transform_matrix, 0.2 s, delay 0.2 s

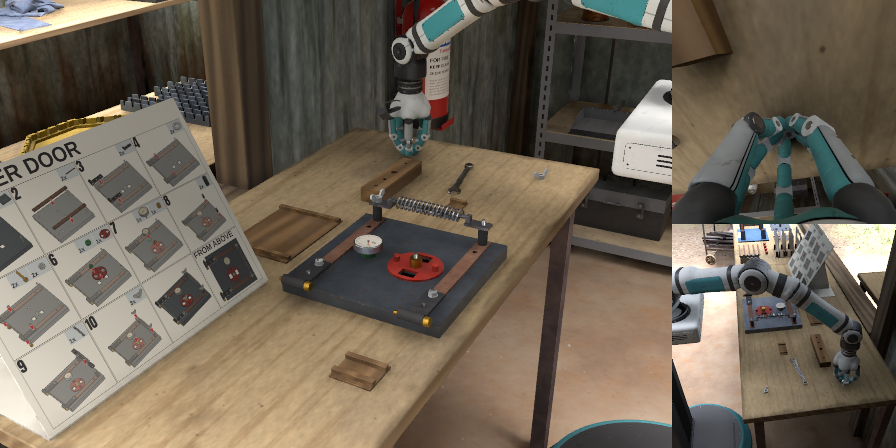R 729 -208 16, 0 0 -100, 38 -92 0, 21, tips 0 -9 146, 10 -1 147, 13 19 146, -13 18 146, -10 -1 147. Base. Camera -64 1421 704, 47 -76 -44, -86 -52 -3
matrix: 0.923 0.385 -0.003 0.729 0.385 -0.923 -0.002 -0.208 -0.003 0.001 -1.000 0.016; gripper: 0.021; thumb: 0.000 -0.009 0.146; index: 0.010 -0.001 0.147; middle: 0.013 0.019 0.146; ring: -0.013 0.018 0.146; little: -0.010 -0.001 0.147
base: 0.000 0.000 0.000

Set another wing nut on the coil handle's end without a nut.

matrix: 0.921 0.389 -0.001 0.729 0.389 -0.921 -0.006 -0.208 -0.003 0.005 -1.000 0.025; gripper: 0.006; thumb: 0.000 -0.007 0.144; index: 0.006 0.001 0.144; middle: 0.011 0.016 0.145; ring: -0.011 0.015 0.145; little: -0.005 0.001 0.144
